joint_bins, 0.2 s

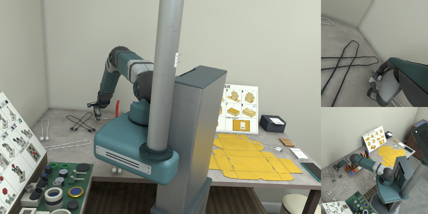R joints 38 80 61 -1 1, 636 -428 18, 4 -3 -100, 78 -62 5, 2, tips 17 34 107, 19 57 109, 6 45 63. Torso joints 767. Base. Camera -321 723 707, 40 -84 -37, -88 -46 10

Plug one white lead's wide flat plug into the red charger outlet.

128 107 144 134 126 0 128 128 128 128 128 128 128 128 128 128 128 128 128
